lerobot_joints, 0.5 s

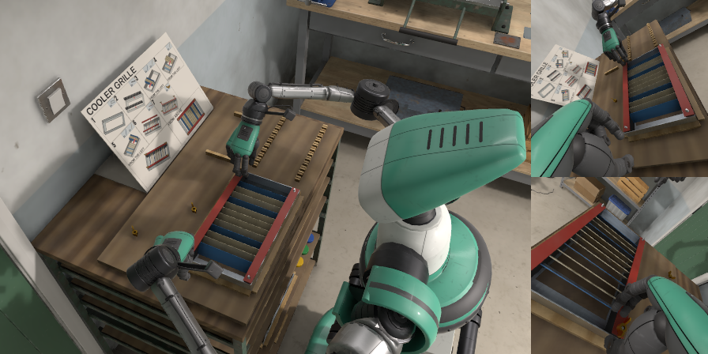R joints 91 51 -71 91 112 -77 -50, 526 -152 83, 0 0 -100, 5 100 0, 32, tips 15 23 124, 24 70 125, 6 70 125, -10 40 66, -21 39 60. L joints 125 73 -94 100 128 -78 -40, 471 257 200, 0 -6 -100, -33 94 -6, 12, tips 15 -28 124, 15 -66 126, 7 -44 74, -10 -40 66, -21 -39 60. Torso joints 201. Base. Camera 121 662 1080, 26 -60 -75, -91 -40 1
{"right_j1.pos": 91.0, "right_j2.pos": 51.3, "right_j3.pos": -70.7, "right_j4.pos": 90.9, "right_j5.pos": 112.0, "right_j6.pos": -77.4, "right_j7.pos": -49.5, "right_grip.pos": 34, "right_thumb_x.pos": 14.5, "right_thumb_y.pos": 22.9, "right_thumb_z.pos": 124.1, "right_index_x.pos": 23.6, "right_index_y.pos": 70.0, "right_index_z.pos": 125.2, "right_middle_x.pos": 6.2, "right_middle_y.pos": 70.3, "right_middle_z.pos": 125.1, "right_ring_x.pos": -10.0, "right_ring_y.pos": 40.2, "right_ring_z.pos": 65.9, "right_little_x.pos": -20.9, "right_little_y.pos": 38.7, "right_little_z.pos": 59.7, "left_j1.pos": 125.3, "left_j2.pos": 73.3, "left_j3.pos": -94.2, "left_j4.pos": 100.1, "left_j5.pos": 127.9, "left_j6.pos": -78.2, "left_j7.pos": -40.5, "left_grip.pos": 13, "left_thumb_x.pos": 15.1, "left_thumb_y.pos": -27.6, "left_thumb_z.pos": 124.2, "left_index_x.pos": 15.0, "left_index_y.pos": -66.2, "left_index_z.pos": 125.5, "left_middle_x.pos": 6.6, "left_middle_y.pos": -43.6, "left_middle_z.pos": 74.2, "left_ring_x.pos": -9.9, "left_ring_y.pos": -40.5, "left_ring_z.pos": 65.6, "left_little_x.pos": -21.4, "left_little_y.pos": -39.3, "left_little_z.pos": 59.7, "t1.pos": 201.4, "forward.pos": 0.0, "left.pos": 0.0, "turn_left.pos": 0.0}

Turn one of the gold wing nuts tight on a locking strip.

{"right_j1.pos": 91.5, "right_j2.pos": 43.9, "right_j3.pos": -69.8, "right_j4.pos": 73.8, "right_j5.pos": 112.6, "right_j6.pos": -83.8, "right_j7.pos": -61.6, "right_grip.pos": 34, "right_thumb_x.pos": 14.6, "right_thumb_y.pos": 22.9, "right_thumb_z.pos": 124.1, "right_index_x.pos": 23.6, "right_index_y.pos": 70.2, "right_index_z.pos": 125.2, "right_middle_x.pos": 6.0, "right_middle_y.pos": 70.6, "right_middle_z.pos": 125.6, "right_ring_x.pos": -10.1, "right_ring_y.pos": 40.4, "right_ring_z.pos": 65.5, "right_little_x.pos": -20.5, "right_little_y.pos": 38.7, "right_little_z.pos": 59.7, "left_j1.pos": 125.4, "left_j2.pos": 73.3, "left_j3.pos": -94.2, "left_j4.pos": 100.2, "left_j5.pos": 127.9, "left_j6.pos": -78.1, "left_j7.pos": -40.3, "left_grip.pos": 13, "left_thumb_x.pos": 15.3, "left_thumb_y.pos": -27.2, "left_thumb_z.pos": 124.2, "left_index_x.pos": 14.8, "left_index_y.pos": -65.9, "left_index_z.pos": 125.5, "left_middle_x.pos": 6.6, "left_middle_y.pos": -43.9, "left_middle_z.pos": 73.8, "left_ring_x.pos": -9.9, "left_ring_y.pos": -40.6, "left_ring_z.pos": 65.6, "left_little_x.pos": -21.2, "left_little_y.pos": -39.3, "left_little_z.pos": 59.8, "t1.pos": 201.4, "forward.pos": 0.0, "left.pos": 0.0, "turn_left.pos": 0.0}
